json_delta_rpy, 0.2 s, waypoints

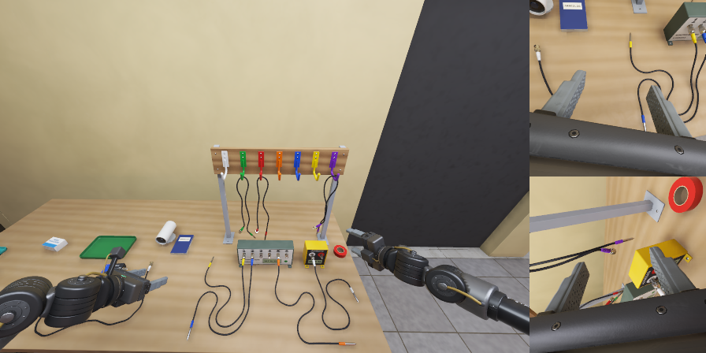R 644 -336 191, 82 35 -44, -35 -30 -89, 75. L 492 348 209, 67 -23 -71, -33 -95 0, 75. Base. Head 0 31. Camera 140 0 787, 85 0 -52, 0 -100 0

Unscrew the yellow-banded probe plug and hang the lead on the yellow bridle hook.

{"right": {"position": {"x": -15.8, "y": 26.7, "z": -1.5}, "rotation": {"roll": -8.4, "pitch": 1.5, "yaw": 5.7}, "grip": 0.32}, "left": {"position": {"x": 0.0, "y": 0.0, "z": 0.1}}, "head": {"pan": -0.2, "tilt": 0.1}}
